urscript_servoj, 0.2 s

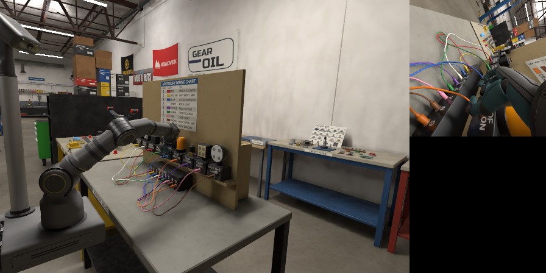R joints 27 47 56 70 2 53 -86, 588 170 1073, 29 9 -95, 1 100 10, 16, tips 14 20 91, 14 59 91, 5 37 63. Torso joints 582. Base. Camera -34 -882 1383, 64 75 -15, 76 -65 4
servoj([0.4714, 0.8194, 0.9776, 1.2300, 0.0296, 0.9210, -1.4939])
rq_move(206)
set_thumb([0.014, 0.020, 0.091])
set_index([0.014, 0.059, 0.091])
set_middle([0.005, 0.037, 0.063])
set_torso([0.582])
set_base([0.000, 0.000, 0.0000])

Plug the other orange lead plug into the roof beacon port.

servoj([0.6841, 0.5636, 1.1085, 1.5778, 0.1297, 0.8375, -1.4823])
rq_move(167)
set_thumb([0.013, 0.011, 0.091])
set_index([0.013, 0.068, 0.091])
set_base([0.000, 0.000, -0.0002])
